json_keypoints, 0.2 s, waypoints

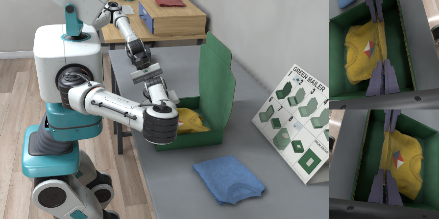R 384 -71 82, 31 47 -83, 94 -3 33, 5. L 386 60 82, 28 -48 -83, -94 2 -33, 4. Base. Camera 40 -1216 824, 24 83 -50, 96 -26 3
{"right": {"points": [346.7, -127.2, 181.5, 371.8, -71.0, 77.8, 395.4, -71.8, 86.0]}, "left": {"points": [352.4, 117.0, 181.6, 374.5, 60.1, 77.6, 397.3, 59.5, 85.5]}, "base": [0.0, 0.0, 0.000]}

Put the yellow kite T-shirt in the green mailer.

{"right": {"points": [346.0, -127.1, 181.5, 373.2, -71.1, 78.4, 392.1, -71.8, 85.0]}, "left": {"points": [352.2, 117.2, 181.7, 376.2, 60.3, 78.3, 395.1, 59.8, 84.9]}}
